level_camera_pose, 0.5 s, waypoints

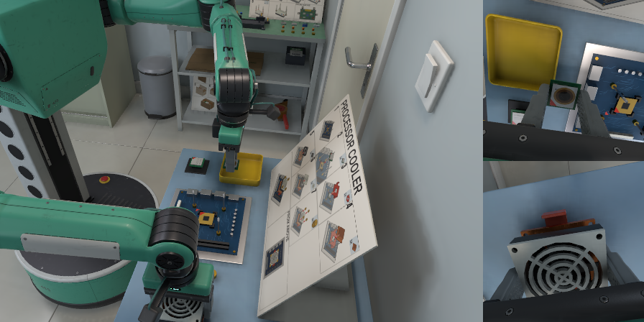R -83 648 326, 0 100 -1, -99 0 12, 82. L -1 580 667, 0 100 -1, -13 -1 -99, 37. Camera 675, 3 66 76, 100 -4 0
R479662331500600499401500512082 L500645417500600499487499401037

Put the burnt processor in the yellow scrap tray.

R479662331500600499401500512070 L508658434500600500487500401032
